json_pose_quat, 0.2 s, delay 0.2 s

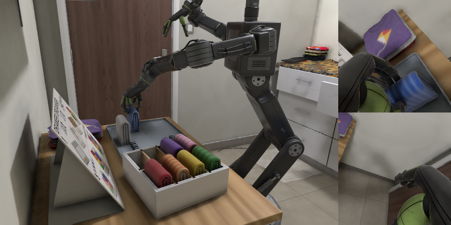R 364 -189 425, 0 0 -100, 100 0 0, 96, tips 15 -12 123, 21 106 124, 4 106 125, -13 107 122, -28 104 102. L 594 136 102, 1 0 -100, -95 -31 -1, 31, tips 15 -24 124, 23 -70 125, 6 -70 125, -10 -40 61, -21 -40 55. Base. Camera 507 1311 488, -7 -94 -32, -100 7 0
{"right": {"position": [0.364, -0.189, 0.425], "rotation": [0.001, -0.707, -0.707, 0.001], "gripper": 0.096, "thumb": [0.015, -0.012, 0.123], "index": [0.021, 0.106, 0.124], "middle": [0.004, 0.106, 0.125], "ring": [-0.013, 0.107, 0.122], "little": [-0.028, 0.104, 0.102]}, "left": {"position": [0.594, 0.136, 0.102], "rotation": [0.002, -0.809, 0.588, -0.005], "gripper": 0.031, "thumb": [0.015, -0.024, 0.124], "index": [0.023, -0.070, 0.125], "middle": [0.006, -0.070, 0.125], "ring": [-0.010, -0.040, 0.061], "little": [-0.021, -0.040, 0.055]}, "base": [0.000, 0.000, 0.000]}

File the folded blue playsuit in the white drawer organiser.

{"right": {"rotation": [0.000, -0.707, -0.707, 0.001]}, "left": {"position": [0.592, 0.147, 0.135], "rotation": [0.002, -0.810, 0.586, -0.005], "gripper": 0.014, "thumb": [0.016, -0.034, 0.122], "index": [0.023, -0.063, 0.124], "middle": [0.006, -0.064, 0.124], "ring": [-0.010, -0.041, 0.056], "little": [-0.021, -0.040, 0.053]}}
